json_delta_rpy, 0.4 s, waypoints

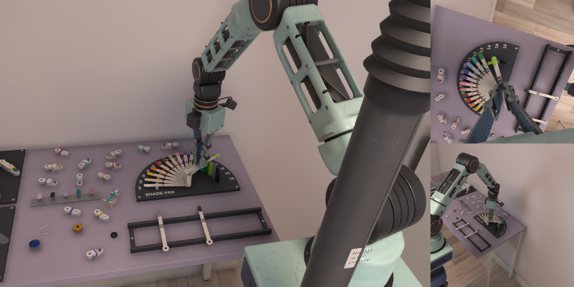R 561 124 892, -1 0 -100, -86 -51 1, 9. Base. Camera -345 382 1626, 77 -25 -58, -25 -96 9

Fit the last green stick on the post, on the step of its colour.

{"arm": {"position": {"x": 25.1, "y": -13.1, "z": -6.0}, "rotation": {"roll": -0.1, "pitch": -0.5, "yaw": -1.3}, "grip": 0.00}, "base": {"forward": 0.4, "left": -0.1, "turn_left": 0.0}}
